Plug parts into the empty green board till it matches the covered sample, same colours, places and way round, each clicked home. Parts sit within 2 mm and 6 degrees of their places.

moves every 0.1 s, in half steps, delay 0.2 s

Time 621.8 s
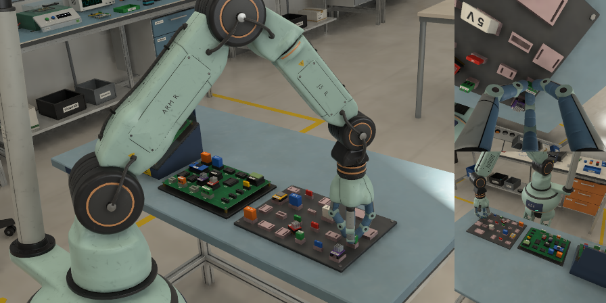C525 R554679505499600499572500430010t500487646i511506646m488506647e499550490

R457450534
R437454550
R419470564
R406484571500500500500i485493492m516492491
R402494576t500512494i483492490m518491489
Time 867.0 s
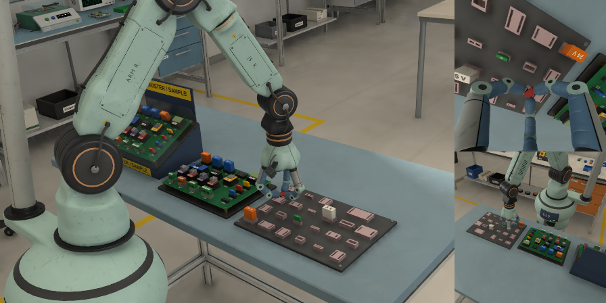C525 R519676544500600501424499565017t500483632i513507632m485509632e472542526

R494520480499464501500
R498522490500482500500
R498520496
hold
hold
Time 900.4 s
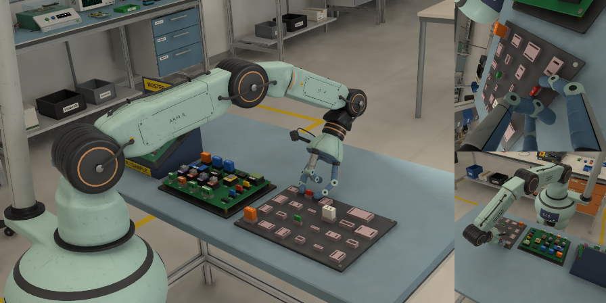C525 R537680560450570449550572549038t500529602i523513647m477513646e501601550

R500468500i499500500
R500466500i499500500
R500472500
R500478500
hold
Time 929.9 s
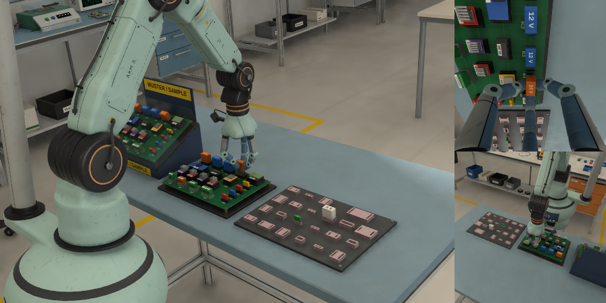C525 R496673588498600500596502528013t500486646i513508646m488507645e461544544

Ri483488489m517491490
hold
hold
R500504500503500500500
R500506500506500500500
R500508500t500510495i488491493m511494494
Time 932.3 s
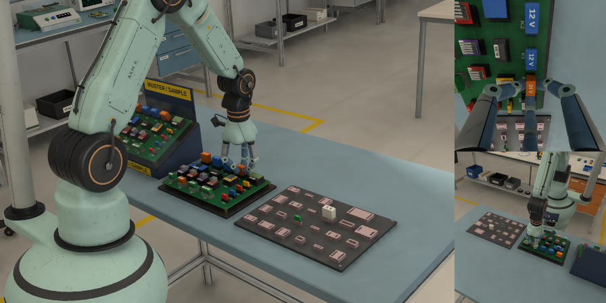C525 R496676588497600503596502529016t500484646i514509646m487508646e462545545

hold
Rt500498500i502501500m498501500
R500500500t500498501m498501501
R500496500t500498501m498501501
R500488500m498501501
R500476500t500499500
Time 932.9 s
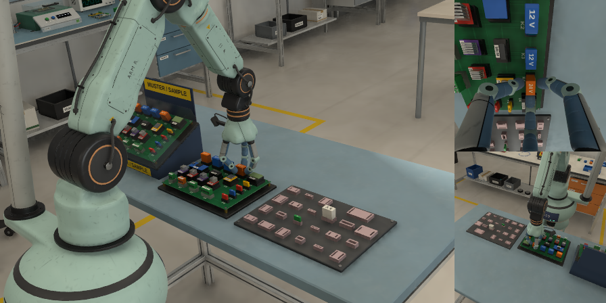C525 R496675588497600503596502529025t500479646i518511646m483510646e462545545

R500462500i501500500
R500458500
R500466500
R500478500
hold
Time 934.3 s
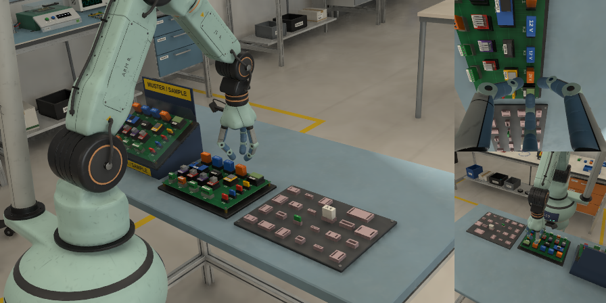C525 R496665588497600503596502529028t500478646i519511646m481511647e458540540

R477498451t500471500i526515500m473516500
R470500433
R465500426
R473504441
R483506462
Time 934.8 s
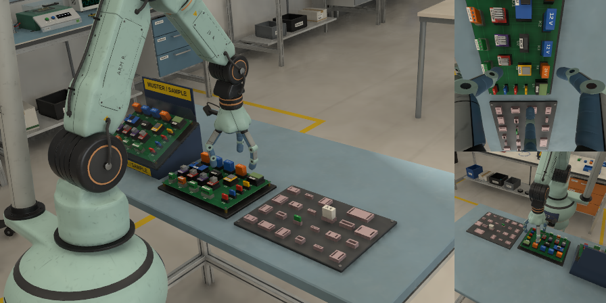C525 R491665576497600504596502529106t500438647i552530647m447531647e453535532

R491506483
hold
hold
hold
hold
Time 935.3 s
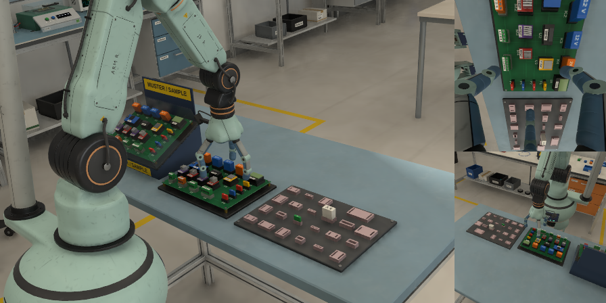C525 R487666569497600504596502529109t500437647i554531646m446532647e452533530

R500498492500490500500t500514500i489494500m509495500
R497494483499478499500
R495496470497462497500i490494500m509495499
R493500461497450494500i490494500m509494499
R491510456496448496500i490494500m510494500
R493516463497454497500t500503500i490494500m511494500
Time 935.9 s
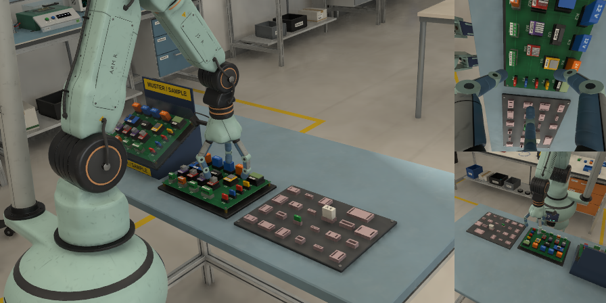C525 R486665564498600502587501549084t500451647i543525647m455526647e450532527

R496520477497470497500t500511500i490494500m510494500
R497518489497486500500t500512500i490494500m510494500
R498510496t500512500i490494500m510494500
Rt500513500i490494500m510494500
Rt500513500i490494500m510494500
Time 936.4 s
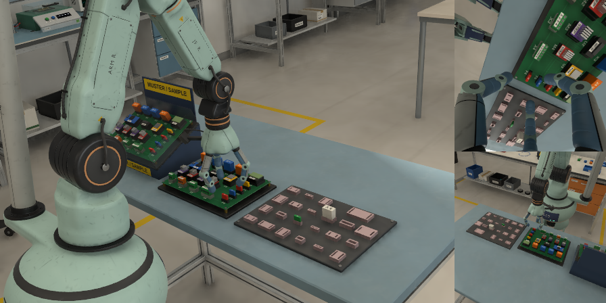C525 R485669557499600499569501572053t500462647i527516647m470517647e451532527

Rt500513500i495497500m509495500
Rt500506500i496498500m505497500
Rt500503500i499499500m501499500
Rt500505498i492496497m506497497
Rt500502500i499499500m501500500
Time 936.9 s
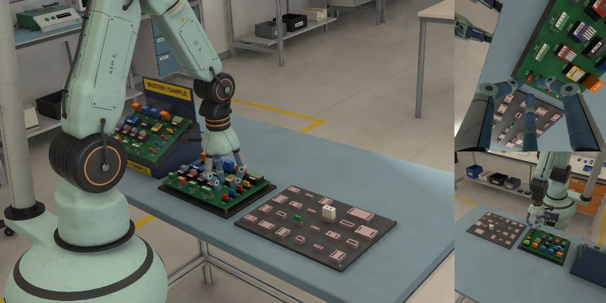C525 R485669557499600499569501572025t500479647i517510647m483510647e451532527

Rt500505498i494497497m506497497
Rt500499500i502501501m498501501
Rt500499500m499500501
Rm498501502
Rt500500501
hold
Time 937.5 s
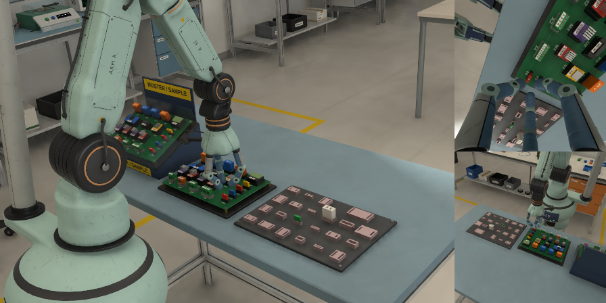C525 R485669557499600499569501572020t500482646i515509646m484509646e451532527

R500504500
R499514501
R499524501500498497500
R500530500
R500532500
R500524500
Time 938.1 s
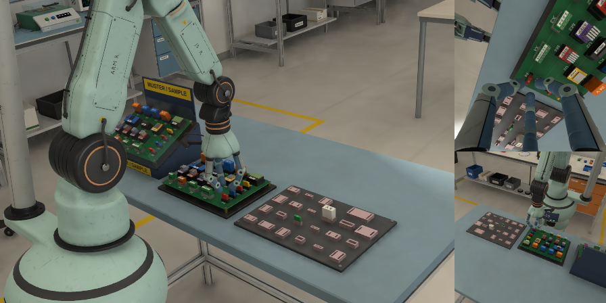C525 R485673557500600499569500573020t500482647i515509646m484509647e454534530

R500514500
R500506500
hold
hold
Rt500506500i496498500m505497500
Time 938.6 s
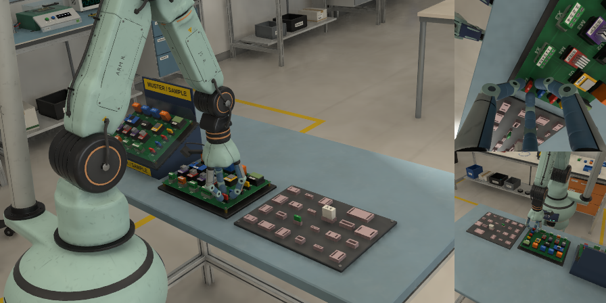C525 R485677557500600499569500573020t500482647i515509646m484509647e456536533

hold
Rt500506500i496498500m505497500
Rt500506500i496497500m505497500
Rt500501499i496497500m501499499
Rt500505497i495497497m506496496
Rt500514492i485491490m516490489
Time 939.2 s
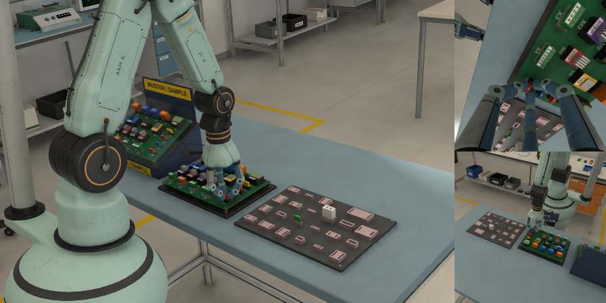C525 R485677557500600499569500573009t500488648i511507647m489507648e456536532

Rt500521488i477486482m524485482
Rt500523485i478485481m522484482
Ri480485483m520485483
Rt500523486m520485484
Rt500522487i481485484
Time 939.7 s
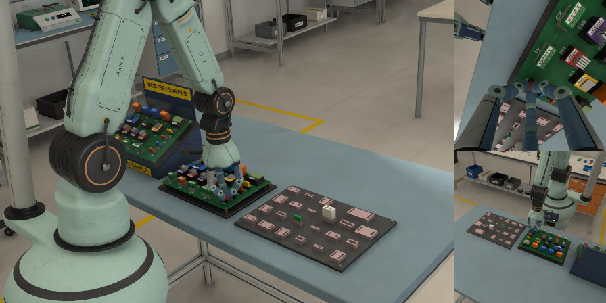C525 R485678557500600499569500573001t500490646i506505644m495505644e456536533

Rm519484484
hold
Rt500523485i482484484
hold
hold
Rt500523486m518483484
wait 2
R501498501497500503500
R501500501495500506500i483483484m517483484
R500504500
R500508500
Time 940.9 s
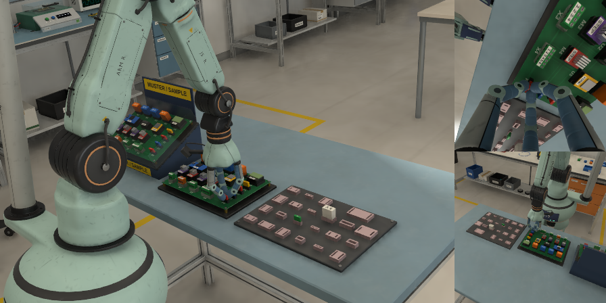C525 R485678557498600497569503572001t500489646i506505644m495505644e457537533

R500514500t500523485i483483485m516482486
R500518500
R499518499t500522486i479486483m522486482
R499514499
R500504500
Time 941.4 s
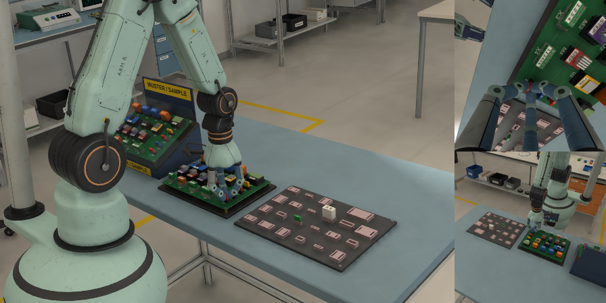C525 R485678558498600497569504572001t500490646i506505644m495505644e458537534

R500496500t500521487
R500494500
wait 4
R500494500
hold
hold
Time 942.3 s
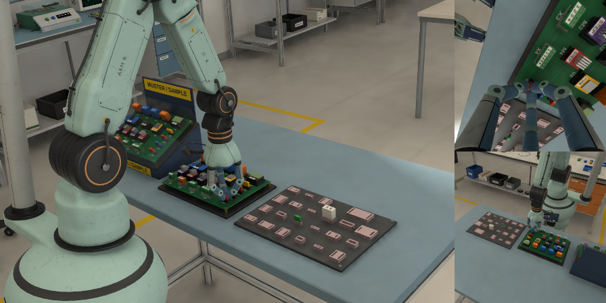C525 R485678557498600497569504572001t500490646i506506644m495506644e457537534

Rt500517491i484489488m517488487
Rt500506497i494496496m506496496
Rt500499500i501501500m499501500
Rt500497500i503502500m498502500
Rt500496500i504502500m496502500
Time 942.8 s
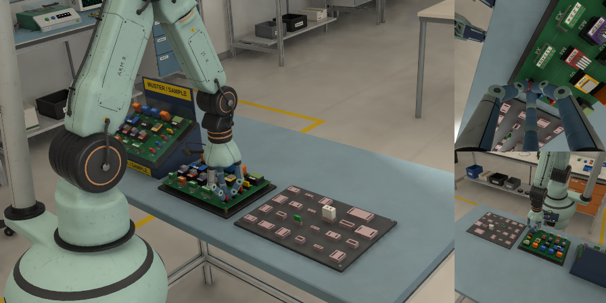C525 R485678557498600497569504572003t500489646i506506645m494506645e457537533

Rt500494500i506502501m493502501
Ri506502501m493502501
Rt500498500i505501501m494501501
R500498500
R500492500i502500501
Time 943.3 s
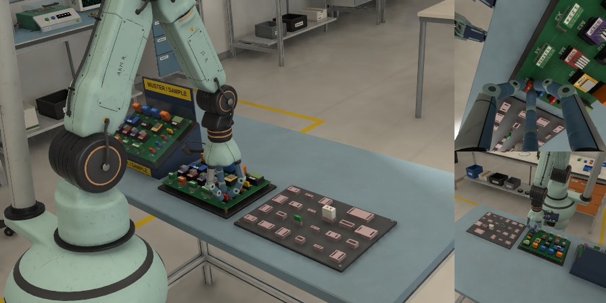C525 R485677557498600497569504572018t500482647i513509646m487509646e457537533

R500484500
R500474500
R500466500
R501474499
R501486499
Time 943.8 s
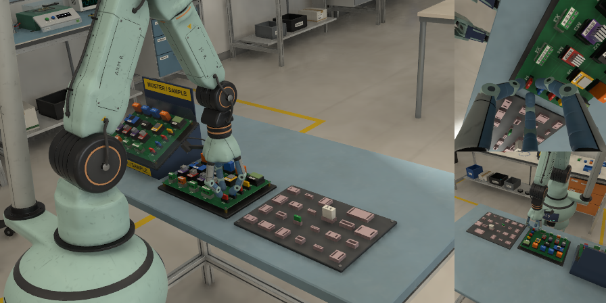C525 R485673558498600497569504572020t500482647i516509647m484509646e453534530

R500494500
hold
hold
hold
hold
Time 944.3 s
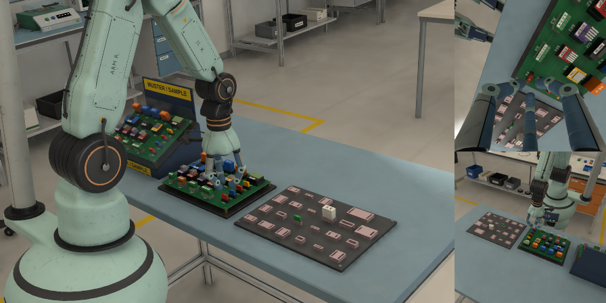C525 R485670557498600497569504572020t500482647i516509647m484509646e452533528

hold
hold
R500504500
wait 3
R500492500t500488500i510506500m489506501
R500482500t500476500i521512500m479512501
R500466500t500468500i529517500m471517500
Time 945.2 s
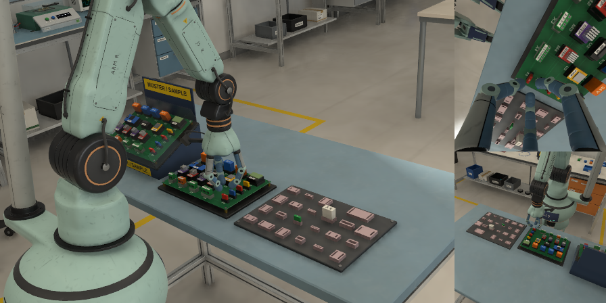C525 R485670557498600497569504572021t500481647i516509647m484509646e452533528

R497452500t500472500i525515500m475515500
R489446509
R479448516m492504499
R471460525
R470476526
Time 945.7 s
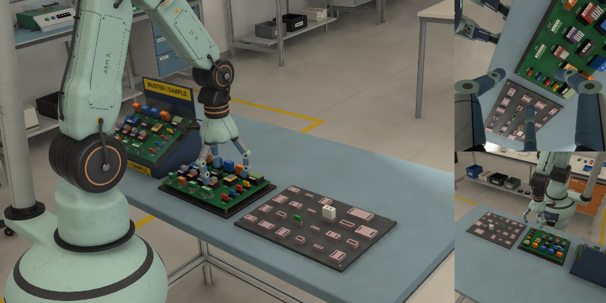C525 R483659559498600497569504572097t500443647i548528647m452528647e443529521

R479492519
R490500510
R496502504
hold
hold
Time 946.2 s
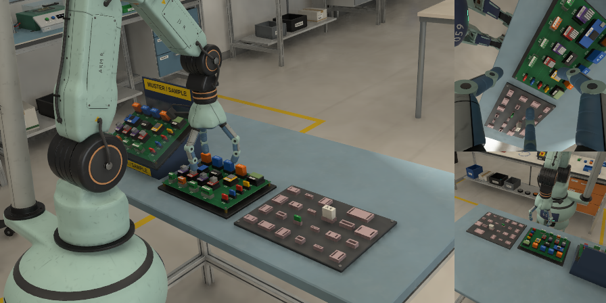C525 R478654563498600497569504572100t500442647i550529647m450529646e441528521

hold
hold
hold
hold
hold
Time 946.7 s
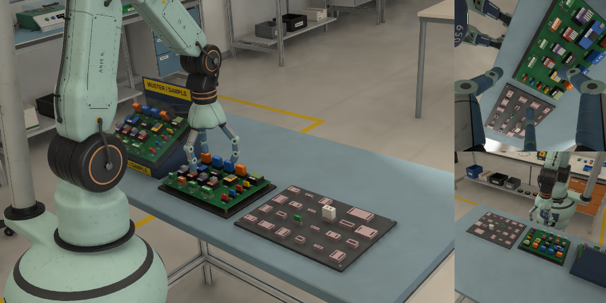C525 R478655564498600497569504572100t500442647i550529647m450529646e441528521

hold
hold
hold
hold
hold
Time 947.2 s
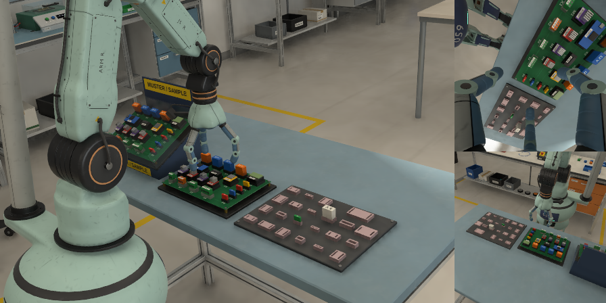C525 R478655564498600497569504572100t500442647i550529647m450529646e441528521

done
